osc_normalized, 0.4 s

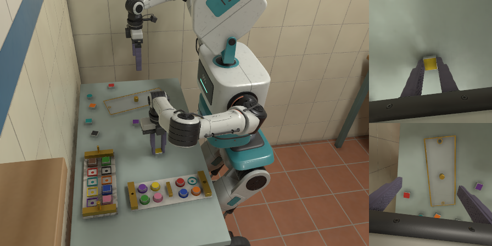R 373 -346 201, 0 0 -100, 0 100 0, 128. L 346 80 20, 0 0 -100, -100 -5 0, 29. Base. Camera 515 1070 1014, -20 -74 -64, -97 23 5

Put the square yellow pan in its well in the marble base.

[0.000, 0.000, 0.000, 0.000, 0.000, 0.000, -1.00, 0.300, 0.190, 0.155, 0.001, -0.003, -0.021, 0.69, 0.000, 0.000, 0.000]
